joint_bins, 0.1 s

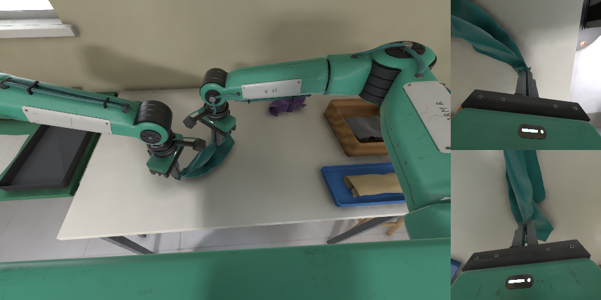R joints 93 18 -102 99 -89 78 -58, 540 2 80, -1 0 -100, 67 74 0, 6. L joints 102 38 -114 129 87 -71 -20, 420 132 82, 0 -1 -100, -95 32 0, 2. Torso joints 570. Head -3 53. Camera 130 -3 572, 60 -3 -80, -5 -100 0

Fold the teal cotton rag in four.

130 132 130 131 129 129 137 14 130 128 131 125 133 126 123 7 128 128 128
